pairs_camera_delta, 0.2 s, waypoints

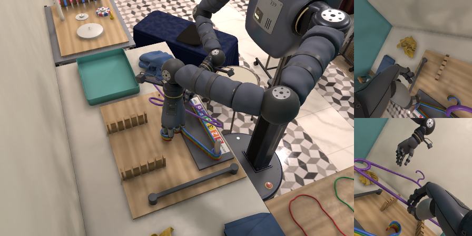R 40 -77 1194, -39 87 30, -61 0 -80, 3, tips 15 38 124, 24 56 125, 6 55 125, -10 42 56, -22 42 51. L -22 21 995, 7 30 95, 11 -95 29, 37, tips 15 -21 124, 24 -74 125, 6 -73 125, -10 -40 66, -21 -39 60. Base. Camera 1111, 0 -64 -77

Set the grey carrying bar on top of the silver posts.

R: position x=+23 y=-2 z=+13 rotation rx=+5.0 ry=+7.7 rz=+1.4 grip=-3 thumb thumb_x=+2 thumb_y=+17 thumb_z=-7 index index_x=-2 index_y=-8 index_z=-3 middle middle_x=-1 middle_y=-9 middle_z=-4 ring ring_x=+0 ring_y=+0 ring_z=+0 little little_x=+0 little_y=+0 little_z=+0 | L: position x=+16 y=+33 z=+20 rotation rx=-4.0 ry=-3.2 rz=-3.9 grip=+1 thumb thumb_x=+0 thumb_y=+0 thumb_z=+0 index index_x=+0 index_y=+0 index_z=+0 middle middle_x=+0 middle_y=+0 middle_z=+0 ring ring_x=+0 ring_y=+0 ring_z=+0 little little_x=+0 little_y=+0 little_z=+0 | base forward=+0 left=+0 turn_left=+0.0
